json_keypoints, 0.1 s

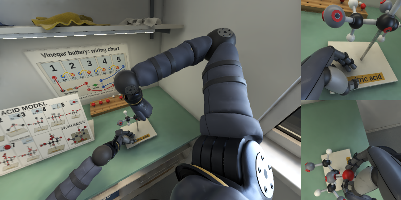R 405 -245 240, 61 1 -79, -66 -53 -52, 20, tips 14 27 124, 23 62 125, 6 63 124, -10 43 56, -22 42 51. L 420 -199 37, -24 -70 -67, -97 19 14, 23, tips 15 -28 124, 24 -65 126, 6 -67 126, -10 -40 66, -21 -39 59. Base. Head -42 38. Camera 106 -54 584, 59 -53 -62, -67 -74 0
{"right": {"points": [331.0, -246.0, 334.7, 418.1, -233.7, 250.6, 391.3, -255.3, 229.4], "thumb": [14.4, 27.4, 124.1], "index": [23.0, 62.3, 124.7], "middle": [6.4, 63.3, 124.4], "ring": [-9.9, 43.3, 56.0], "little": [-22.1, 42.1, 50.8]}, "left": {"points": [448.1, -114.1, 116.9, 398.9, -194.5, 39.6, 440.5, -202.8, 33.6], "thumb": [15.4, -28.1, 124.2], "index": [23.9, -64.9, 125.6], "middle": [6.4, -67.1, 125.9], "ring": [-9.8, -40.0, 65.8], "little": [-21.5, -39.0, 59.4]}, "base": [0.0, 0.0, 0.000], "head": [-0.732, 0.669]}

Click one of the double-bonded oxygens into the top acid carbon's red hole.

{"right": {"points": [341.6, -249.0, 328.2, 423.6, -240.7, 240.0, 406.5, -254.4, 226.6], "thumb": [18.4, 59.4, 112.1], "index": [21.0, 48.3, 119.7], "middle": [5.4, 47.4, 118.4], "ring": [-10.0, 43.4, 55.8], "little": [-21.8, 42.2, 50.7]}, "left": {"points": [451.4, -114.8, 95.2, 396.6, -192.2, 17.7, 443.7, -201.2, 8.7], "index": [23.7, -65.4, 125.6], "middle": [1.4, -77.3, 130.9], "ring": [-9.9, -40.5, 65.7], "little": [-21.2, -39.0, 59.9]}, "base": [0.1, 0.0, 0.000], "head": [-0.730, 0.669]}
